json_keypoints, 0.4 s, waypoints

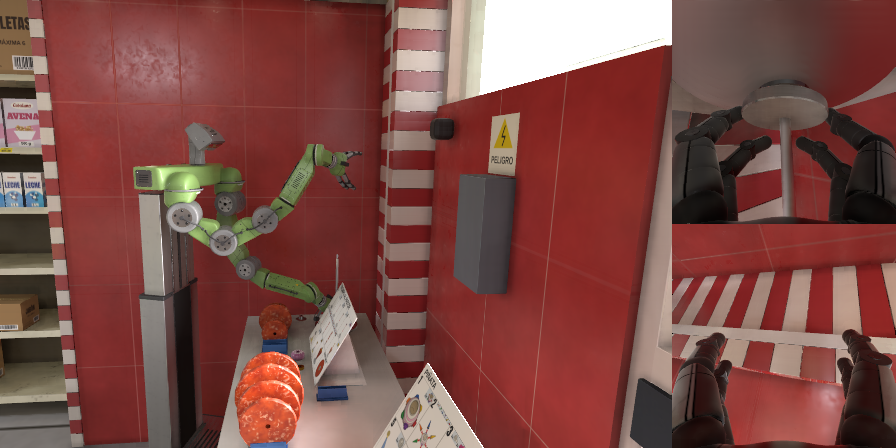R 647 179 772, 44 86 -26, 12 23 97, 126, tips 18 -74 147, 18 74 147, -18 74 147, -18 -74 147. L 560 360 54, 41 65 -64, -81 58 6, 84, tips 19 51 147, 18 -50 147, -18 -22 143, -18 22 144. Base. Camera 919 -1637 864, -18 97 -17, 98 19 1
{"right": {"points": [593.8, 76.3, 803.4, 638.2, 162.6, 701.8, 656.1, 195.8, 842.9], "thumb": [18.4, -73.9, 146.6], "index": [18.4, 73.7, 146.7], "middle": [-18.4, 73.7, 146.7], "ring": [-18.4, -73.7, 146.7]}, "left": {"points": [510.6, 282.1, 130.9, 517.3, 389.9, 57.0, 602.1, 329.5, 50.2], "thumb": [18.6, 50.6, 146.6], "index": [18.4, -49.7, 146.7], "middle": [-18.4, -21.8, 143.4], "ring": [-18.4, 22.4, 143.6]}, "base": [0.0, 0.0, 0.000]}

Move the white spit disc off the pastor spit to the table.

{"right": {"points": [594.1, 75.9, 803.2, 638.5, 162.2, 701.7, 656.4, 195.4, 842.8], "thumb": [18.4, -73.8, 146.7], "index": [18.4, 73.6, 146.7], "middle": [-18.4, 73.6, 146.7], "ring": [-18.4, -73.6, 146.7]}, "left": {"points": [511.0, 285.9, 140.0, 523.3, 386.4, 61.5, 596.3, 334.2, 57.4], "thumb": [18.6, 42.8, 146.5], "index": [18.4, -37.0, 146.6], "middle": [-18.4, -36.6, 146.2], "ring": [-18.4, 37.2, 146.4]}, "base": [0.0, 0.1, 0.000]}
